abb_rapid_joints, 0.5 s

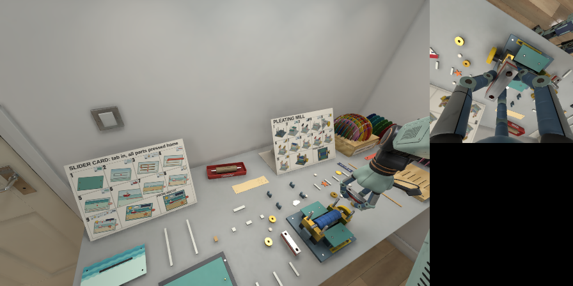R joints 42 17 98 8 57 -150, 353 -325 166, 1 -1 -100, -25 97 -2, 28, tips 0 -18 149, 20 14 146, -20 13 147. Torso joints 227. Base. Camera 61 202 668, 79 -8 -60, -10 -100 0
MoveAbsJ [42.4,17.5,98.1,7.5,56.6,-150.5], vmax, fine, tool0;
g_MoveTo 27.7;
Set_thumb [0.0,-17.6,149.3];
Set_index [19.6,13.6,146.4];
Set_middle [-20.0,13.2,146.8];
Set_torso [226.5];
Set_base [0.0,0.0,0.0];

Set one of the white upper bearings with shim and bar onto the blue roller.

MoveAbsJ [40.9,17.5,100.4,7.6,54.8,-152.3], vmax, fine, tool0;
g_MoveTo 13.0;
Set_thumb [0.0,-7.4,145.0];
Set_index [18.8,7.4,145.0];
Set_middle [-19.0,6.2,145.2];
Set_base [-0.1,0.1,0.0];
